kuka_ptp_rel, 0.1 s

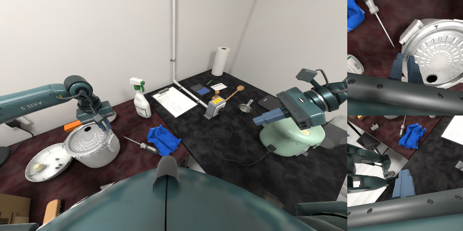R joints 85 97 -83 122 -49 68 -63, 336 -287 296, 11 70 -71, 99 -17 -1, 0. L joints 80 61 -88 108 -97 85 -107, 433 283 165, 0 1 -100, -43 90 1, 12. Torso joints 405. Base. Head -2 47. Camera 108 -3 582, 68 -3 -74, -4 -100 0

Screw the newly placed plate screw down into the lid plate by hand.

R: PTP_REL {A1 -0.05, A2 -0.01, A3 -0.07, A4 0.00, A5 -0.04, A6 -0.08, A7 -0.06}
R: GRIP(3.1)
L: PTP_REL {A1 0.02, A2 0.01, A3 -0.16, A4 0.02, A5 -0.11, A6 -0.14, A7 11.91}
